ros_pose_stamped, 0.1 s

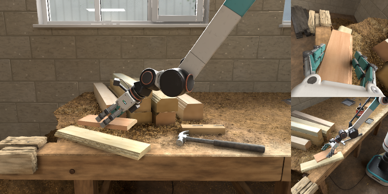R 773 -497 916, 71 -28 -65, -34 -94 3, 95. Camera 613 298 1167, 1 -98 -20, -100 -1 0
pose: {position: {x: 0.7728, y: -0.4967, z: 0.9164}, orientation: {x: 0.895, y: -0.149, z: 0.412, w: 0.088}}
gripper: {position: 0.0955}

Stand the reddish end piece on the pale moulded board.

pose: {position: {x: 0.7985, y: -0.5029, z: 0.8852}, orientation: {x: 0.884, y: -0.186, z: 0.419, w: 0.093}}
gripper: {position: 0.0856}
